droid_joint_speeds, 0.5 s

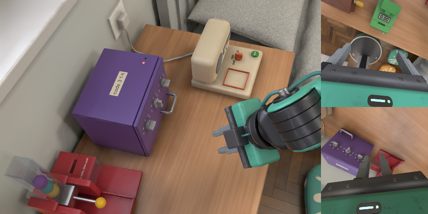R joints 11 100 -18 127 64 -62 17, 496 -498 1063, 50 -19 -84, -36 84 -40, 24. L joints 98 9 -80 87 -83 101 -100, 550 -64 1171, 0 0 -100, 0 -100 0, 110. Torso joints 687. Camera 504 -225 1640, 19 -50 -84, -98 -15 -13

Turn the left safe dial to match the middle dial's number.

[-0.17, -0.35, -0.31, -0.13, -1.79, 0.28, 0.06, 0.78, 0.00, 0.00, 0.00, 0.00, 0.00, 0.00, 0.00, 0.00, 0.000]
